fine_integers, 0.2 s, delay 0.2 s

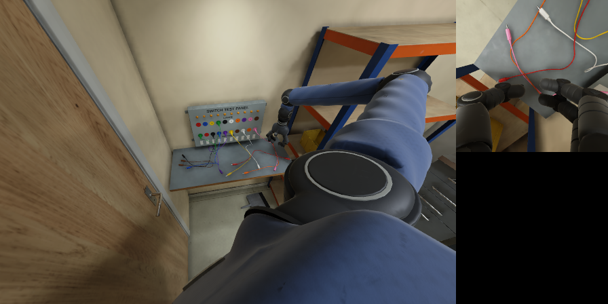R 447 -884 148, 1 -5 -100, 99 10 0, 23, tips 0 -23 158, 15 22 160, -15 23 160. Base. Head -44 46. Camera 110 -68 912, 49 -48 -73, -70 -72 0
44669,-88388,14781,20790,23054,-509,2329,0,-2330,15849,1517,2233,15972,-1517,2264,15954,0,0,0,-7722,8085

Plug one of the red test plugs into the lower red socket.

39904,-91353,10479,28016,13740,-833,2343,0,-2382,15861,1517,2289,15988,-1517,2288,15946,-9,-1,1,-7718,8085
